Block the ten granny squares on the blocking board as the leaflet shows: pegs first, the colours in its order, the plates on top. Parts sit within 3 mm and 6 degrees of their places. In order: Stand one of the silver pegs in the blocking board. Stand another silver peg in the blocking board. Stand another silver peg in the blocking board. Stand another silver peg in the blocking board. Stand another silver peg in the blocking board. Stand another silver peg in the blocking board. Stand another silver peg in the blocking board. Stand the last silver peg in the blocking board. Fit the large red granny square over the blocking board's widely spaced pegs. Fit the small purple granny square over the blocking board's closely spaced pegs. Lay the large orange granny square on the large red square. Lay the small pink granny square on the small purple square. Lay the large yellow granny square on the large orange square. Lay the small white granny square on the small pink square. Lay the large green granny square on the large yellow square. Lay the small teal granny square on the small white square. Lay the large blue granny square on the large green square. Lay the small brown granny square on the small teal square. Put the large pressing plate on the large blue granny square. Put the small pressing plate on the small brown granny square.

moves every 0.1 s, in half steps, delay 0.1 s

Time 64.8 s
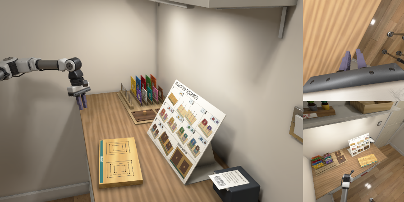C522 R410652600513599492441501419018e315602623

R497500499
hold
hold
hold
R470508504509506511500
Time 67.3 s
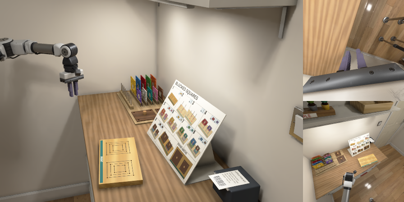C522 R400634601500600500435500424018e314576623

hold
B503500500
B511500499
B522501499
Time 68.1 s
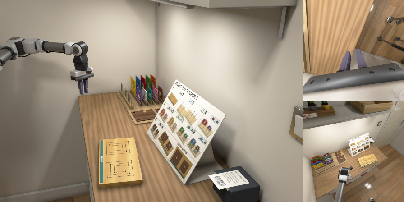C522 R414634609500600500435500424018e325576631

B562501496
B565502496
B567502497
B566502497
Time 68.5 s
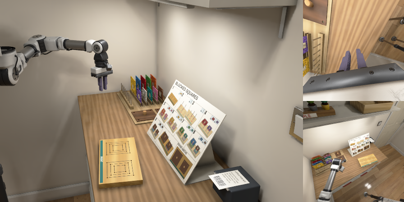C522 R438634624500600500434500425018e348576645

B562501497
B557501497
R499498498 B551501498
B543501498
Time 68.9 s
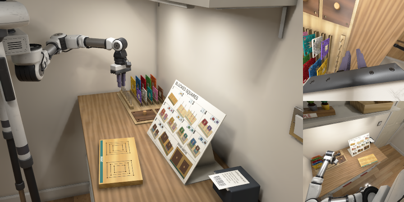C522 R461634637500600500433500426018e372576660

B533501498
B522501499
B511500499
hold
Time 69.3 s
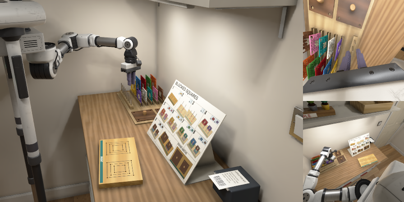C522 R472634644500600500433500426018e385576668

hold
hold
hold
hold
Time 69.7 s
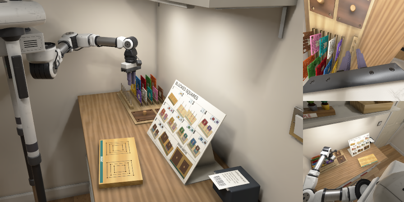C522 R472634643500600500433500426018e386576668

hold
R500502500
R499514498
R498526497
R496532498
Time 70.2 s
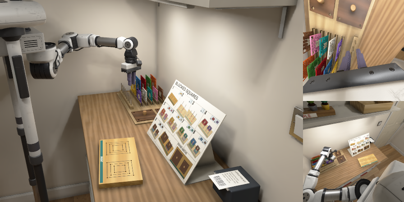C522 R472635643500600500433500426018e386577669

R496534498
R498534497502500499500
R498534497
R496532498
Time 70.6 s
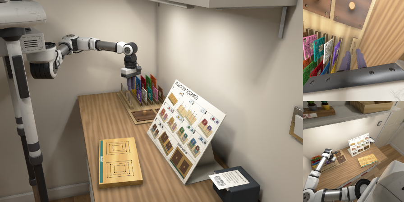C522 R472642643500600500433500426018e386580669

R496534498
R498536497
R499542498
R499544498
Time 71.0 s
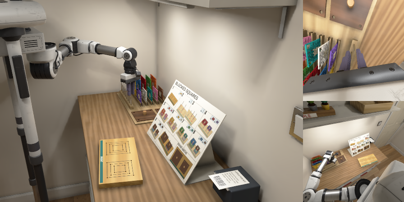C522 R471650642500600501433501426018e386584669

R500542500
R500526500
hold
hold
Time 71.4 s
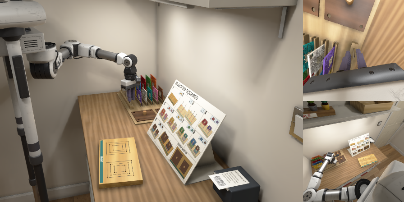C522 R471658642500600501433500426018e386588669

hold
R500500500
R500500500500500500482
hold
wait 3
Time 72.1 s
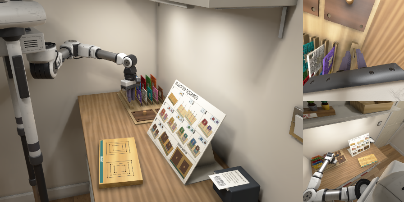C522 R471658642500600501433501426014e386588669

hold
R500496500
R500474500
R501450497
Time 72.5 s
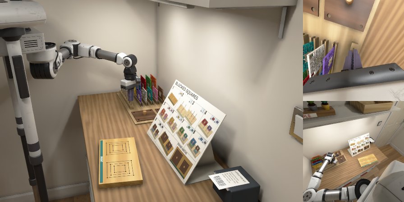C522 R471657642500600501433500426003e386587669

R501444481
R498452457
R497472423
R495490395
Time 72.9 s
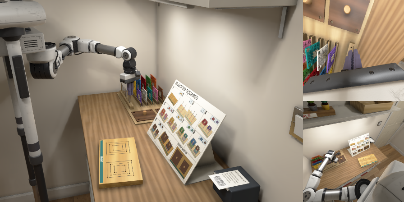C522 R471646636500600501433501426003e387582669

R495502378e557504491
R495508374
R493512375
R491514376
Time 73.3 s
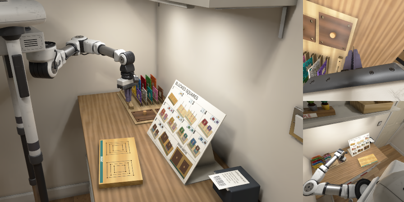C522 R470647609500600501433501426003e399581667

R490514374
R487512373
R486510374
R486508374
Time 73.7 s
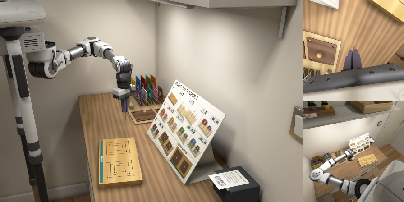C522 R467650582500600501433501426003e418582659

R484506375
R481504375
R479502374
R475500376498500501500e582510402
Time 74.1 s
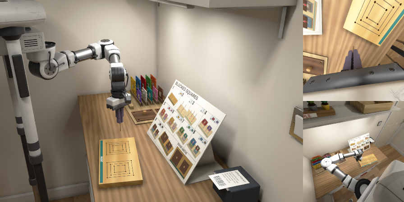C522 R464651555500600501433501426003e439582643

R473498377e574514400
R473498380
R472498387
R474502398
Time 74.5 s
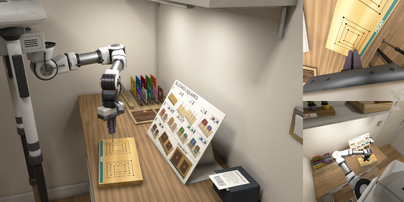C522 R458651528500600501433500426003e456584621

R479504422
R485506449
R493504476
R499502494
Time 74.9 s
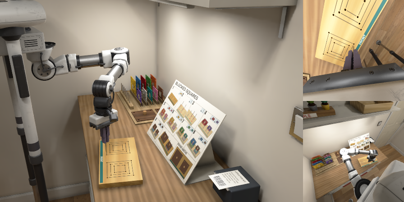C522 R454652513500600500433500426003e463584603

hold
hold
R502500499
R505500497
R505502497
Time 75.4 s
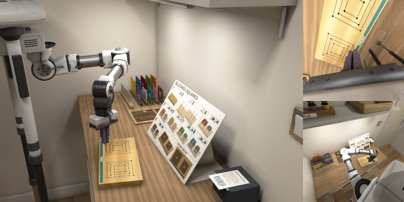C522 R454652513500600500433500426003e463585602

R502508499
R500510500
R500512500
R500512500
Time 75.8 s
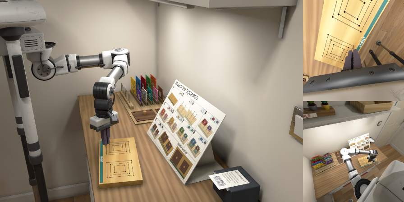C522 R455653513500600500433500426003e463585602

R500512500
R501510502
R500510500
R500512500
